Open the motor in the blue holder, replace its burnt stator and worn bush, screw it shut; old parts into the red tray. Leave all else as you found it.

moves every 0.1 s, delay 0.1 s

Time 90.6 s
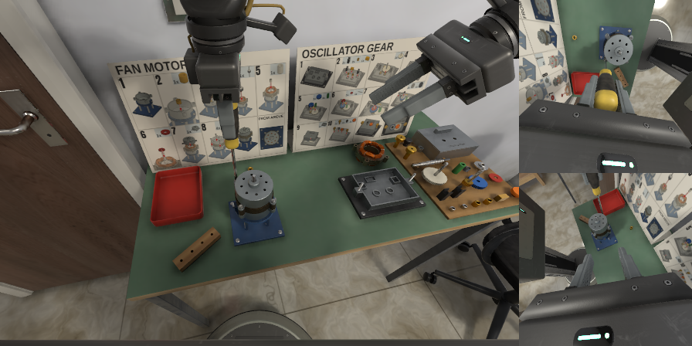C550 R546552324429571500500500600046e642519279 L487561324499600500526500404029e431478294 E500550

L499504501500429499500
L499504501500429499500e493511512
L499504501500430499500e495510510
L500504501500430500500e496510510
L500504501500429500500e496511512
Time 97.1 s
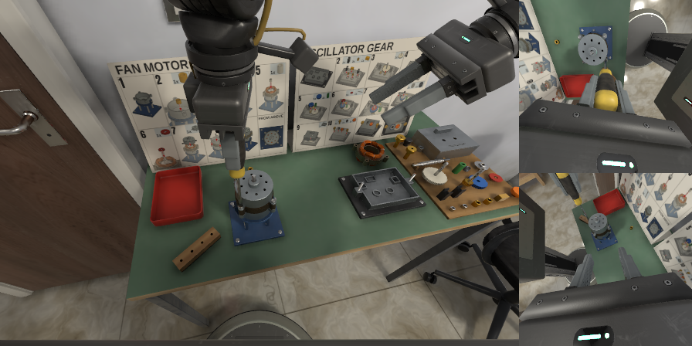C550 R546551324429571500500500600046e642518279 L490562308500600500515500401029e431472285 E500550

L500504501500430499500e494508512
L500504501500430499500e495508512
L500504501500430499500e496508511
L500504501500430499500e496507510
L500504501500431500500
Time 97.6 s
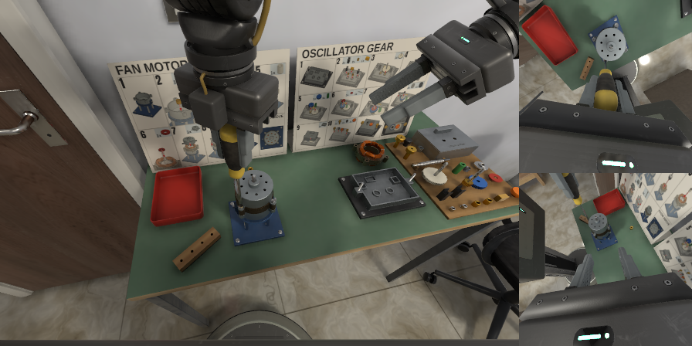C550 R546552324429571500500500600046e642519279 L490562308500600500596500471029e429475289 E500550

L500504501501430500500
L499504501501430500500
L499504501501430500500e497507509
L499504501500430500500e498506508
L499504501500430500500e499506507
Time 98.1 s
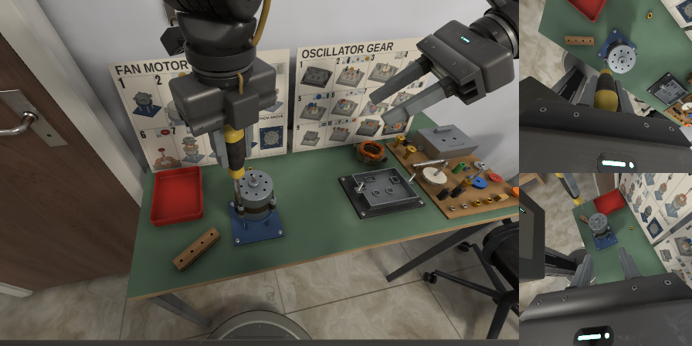C550 R546552324429571500500500600046e642519279 L490562308500600500567500574029e428477293 E500550

L499503500501430500500e499507508
L500501500501430500500
L500498500500438500500
L500497501500480500500e501499500
L500496500500527500500
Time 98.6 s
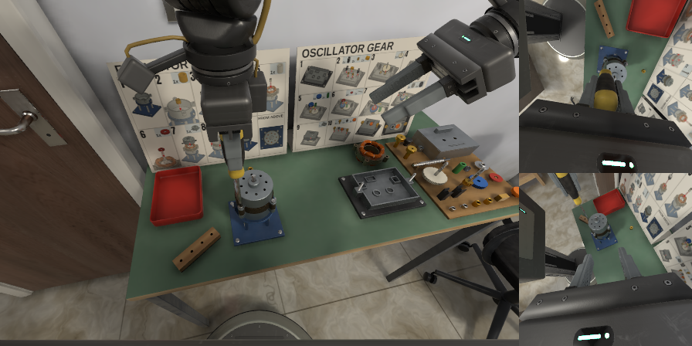C550 R546551324429571500500500600046e642518279 L490561307500600500480500598029e427480295 E500550

L500497500501560500500
L500498499501568500500e501493490
L499499500500569500500
L500500500500569500500
L500500501500569500500e502493491
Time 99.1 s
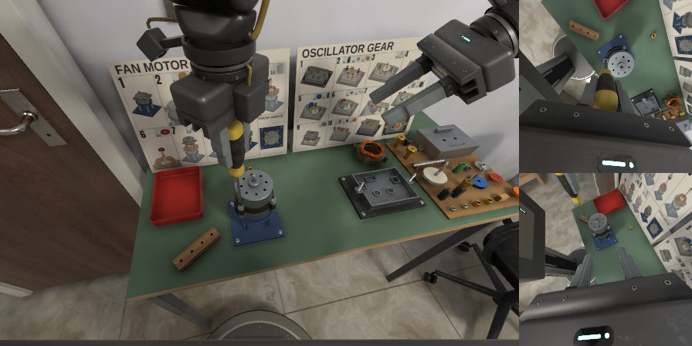C550 R546551324429571500500500600046e642518279 L490561307500600500575500566029e427477291 E500550

L500500500500569500500
L500499500500569500500
L500499500500569500500e501494491
L500500500500569500500
L500500500500569500500
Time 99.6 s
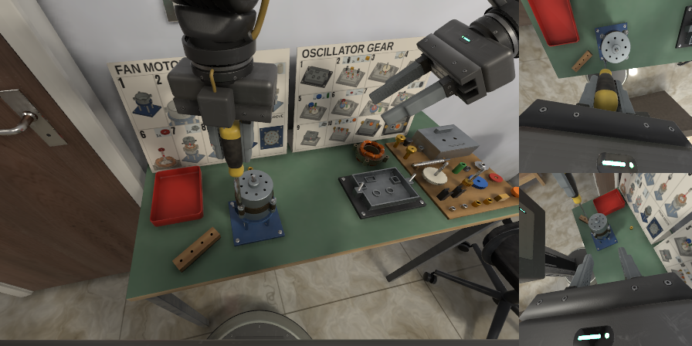C550 R546551324429571500500500600046e642518279 L490561308500600500592500462029e429474287 E500550

L500500499500569500500e503494491
L500499500500569499500
L500499500500570499500
L500500500500569500500e504494490
L500500500500569500500
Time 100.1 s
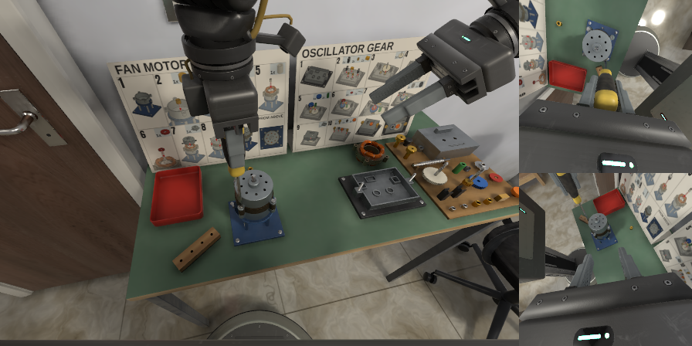C550 R546551324429571500500500600046e642518279 L490561308501600500505500400029e430471283 E500550

L500500500500569500500
L500499499500569500500e505493490
L500499500500569500500
L500499499500569500500e504497495
L500500499500565500500
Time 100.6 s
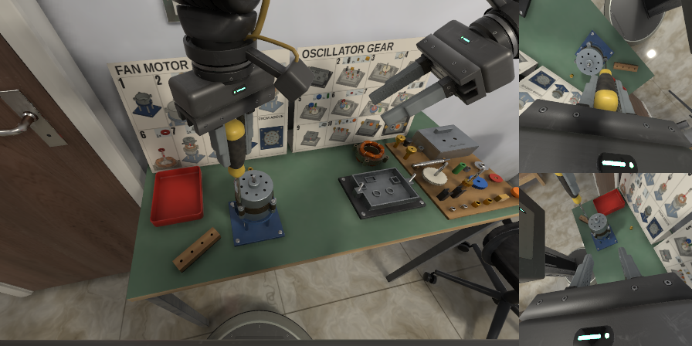C550 R546552324429571500500500600046e642519279 L490561308500600500412500452029e432469279 E500550

L500500500500544500500
L499500500500520500500
hold
hold
L500500500500500500500
hold
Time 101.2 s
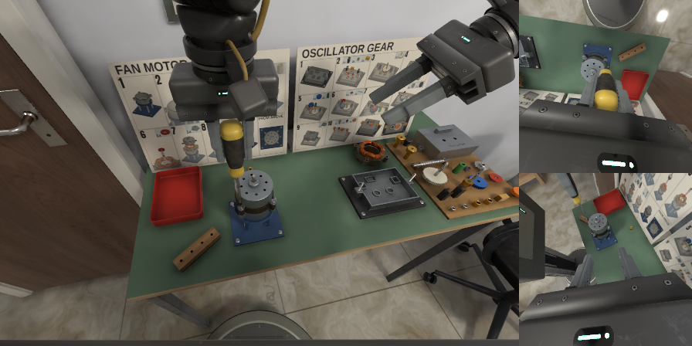C550 R546551324429571500500500600046e642518279 L490561307500600500401500489029e432469279 E500550

hold
L500501500
L500505500
L500507500
hold
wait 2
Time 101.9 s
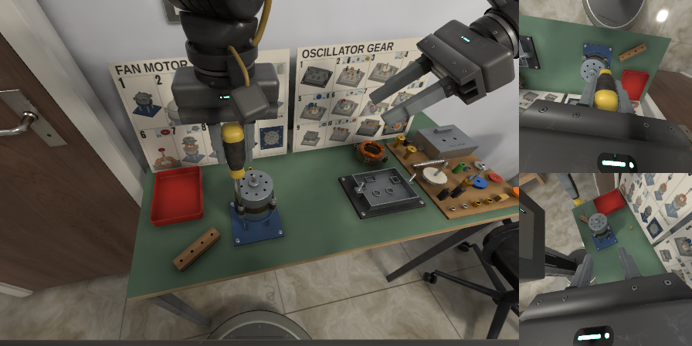C550 R546551324429571500500500600046e642519279 L490562308500600500401500489029e433469280 E500550

L500504500500476500500
L500504500500451500500
L500504500500433500500
L499504501500430499500
L499504501500430499500e494507512
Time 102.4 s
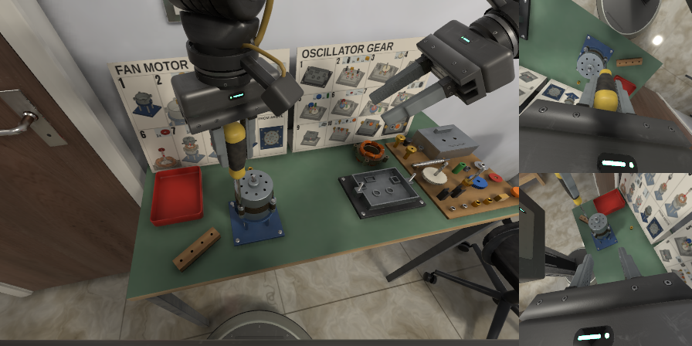C550 R546551324429571500500500600046e642519279 L491562308499600500424500434029e431471283 E500550

L499504501500430499500e495507511
L500504501500430500500e496507511
L500504501500430500500e496508512
L500504501500430499500e496507511
L499504501500430499500e495507511
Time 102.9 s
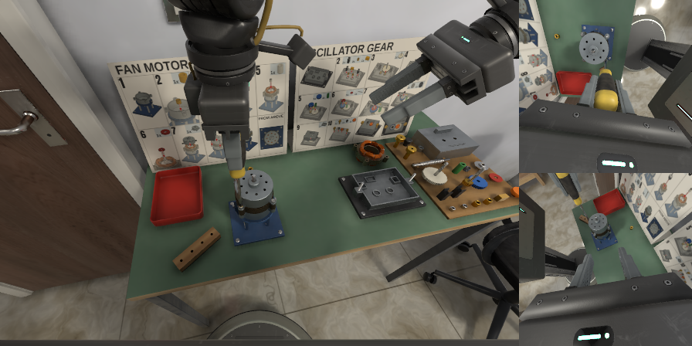C550 R546551324429571500500500600046e642518279 L490562308500600500527500404029e430473287 E500550

L499504501500431499500e496508511
L499504501500431499500e496508511
L500504501500430500500e497508510
L500504501500430500500e498508510
L499504501500430500500e498508510
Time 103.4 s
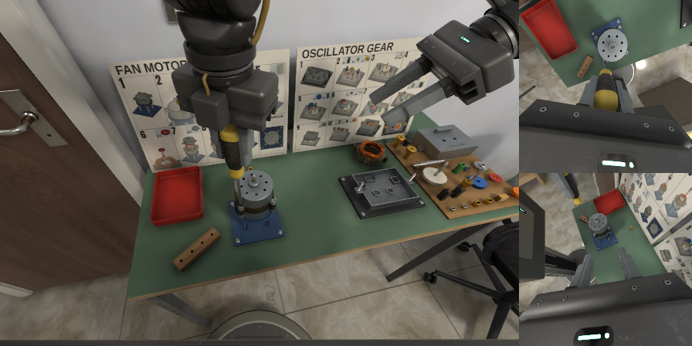C550 R546551324429571500500500600046e642519279 L490562308500600500598500482029e428476291 E500550

L499504501500430499500e497507510
L499504500500430500500e498507510
L499504500500430500500e499508510
L500504500500430500500e500508509
L500503501500430500500e500508509
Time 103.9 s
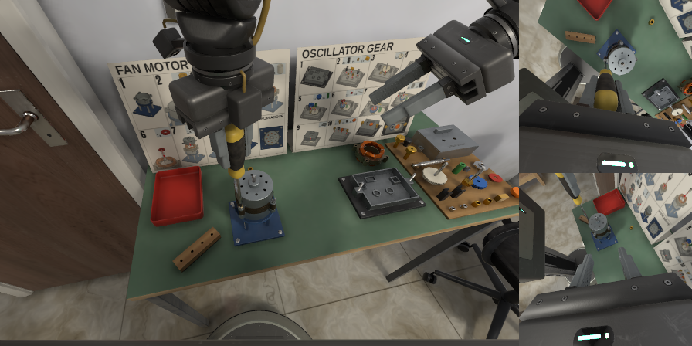C550 R546552324429571500500500600046e642519279 L490562308500600500559500581029e427479295 E500550

L500501500500430500500
L499499500500438500500
L500497501500480500500e499499500
L500496501500528500500
L500496500501559500500
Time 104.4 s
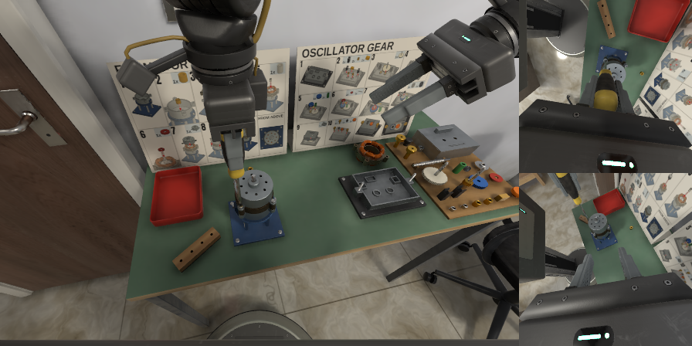C550 R546551324429571500500500600046e642518279 L490561308500600499487501599029e427480296 E500550

L500499499501567500500e501493491
L500499500501569500500
L500500501500569500500
L500500501500569500500e501493492
L500500500500569500500
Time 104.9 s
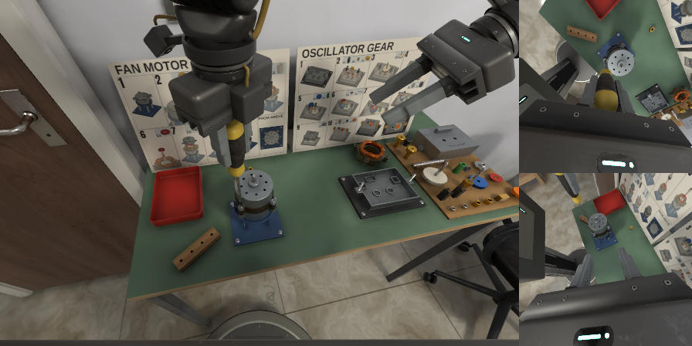C550 R546551324429571500500500600046e642518279 L490561308500600500581500558029e428477292 E500550

L500499500500569500500
L500499500500569500500e502494491
L501499500500569500500
L500500500500569500500
L500500499500569500500e502494491
